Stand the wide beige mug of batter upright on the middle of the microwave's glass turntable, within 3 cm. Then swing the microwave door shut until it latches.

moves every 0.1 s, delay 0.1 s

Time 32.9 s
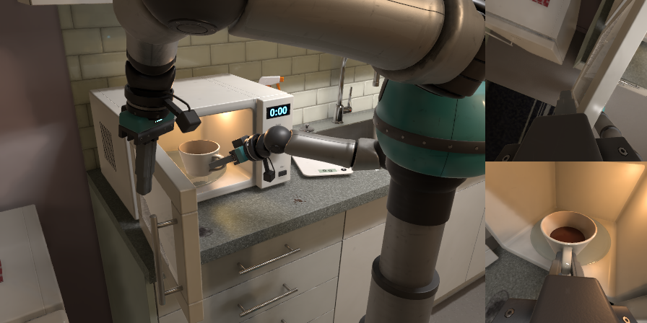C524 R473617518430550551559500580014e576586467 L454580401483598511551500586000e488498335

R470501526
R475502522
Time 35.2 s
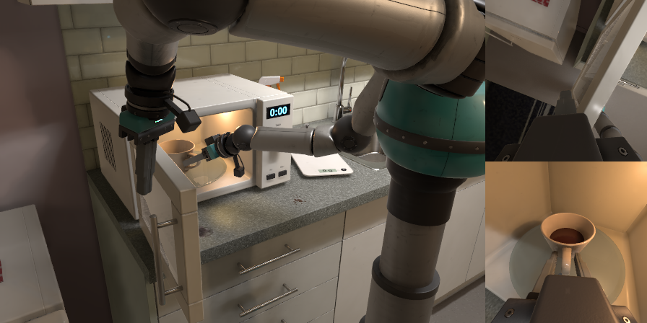C524 R457622532431550552560500580040e559580474 L454579401483598511551500586000e488498335

hold
R502500499 L502500500
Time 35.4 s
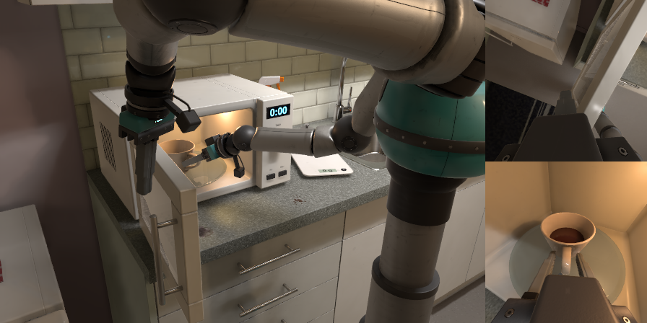C524 R457622532431550552560500580040e559580474 L454579401483598511551500586000e488498335

R504497497 L504500502
R509496494 L509500504500501501500
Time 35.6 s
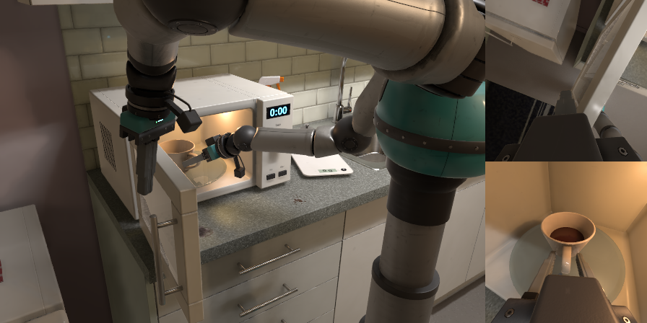C524 R458621531431550552560501580040e561581473 L455580401483598511551500586000e488498336

R516498489 L517501508500502501500
R524499484 L525501512500502501500
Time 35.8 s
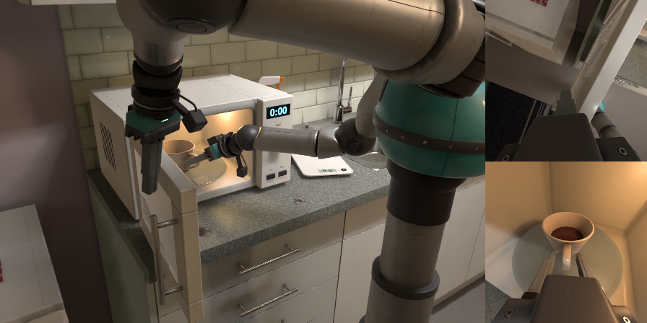C524 R462621528431550551560500580040e565582472 L460580404482598511552500585000e488498336

R531499479 L532500517501504502500
R537499476 L539500523502506503500
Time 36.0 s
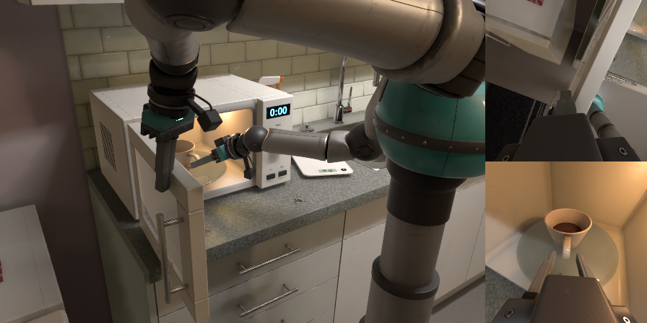C524 R468621524431550551560500580040e572585469 L465580407481597512554500584000e487497338

R540498475500501500500 L542501527502508503500e494493520
R542498476 L542501531503508503500e493493528
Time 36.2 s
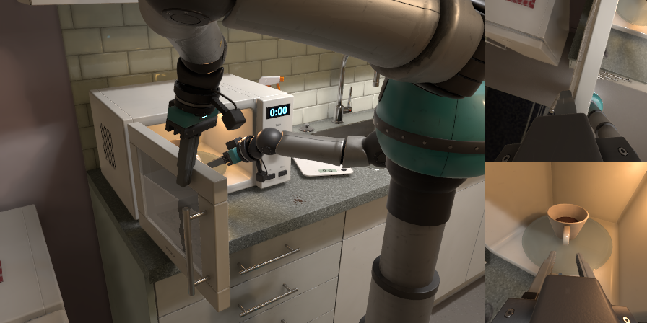C524 R476620518431551552560500580040e581587465 L474580413479597515559501581000e486496342

R543499478 L540500535504508504500
R544499482e546496485 L539500538505509505500
